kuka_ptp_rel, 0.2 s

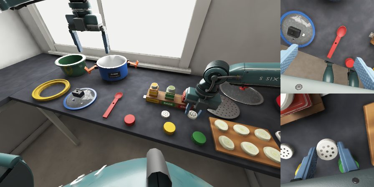R joints 110 45 -116 112 -81 74 -102, 421 -189 62, 0 0 -100, -26 -96 0, 40. L joints 124 34 -111 67 -65 100 -151, 540 263 280, 0 1 -100, 0 -100 -1, 110. Torso joints 306. Base. Camera 112 10 440, 73 9 -67, 12 -99 0

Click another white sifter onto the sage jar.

R: PTP_REL {A1 1.95, A2 -5.33, A3 1.80, A4 -6.88, A5 4.86, A6 2.39, A7 -3.50}
R: GRIP(29.8)
L: PTP_REL {A1 0.05, A2 0.01, A3 0.01, A4 0.01, A5 0.01, A6 0.04, A7 0.00}
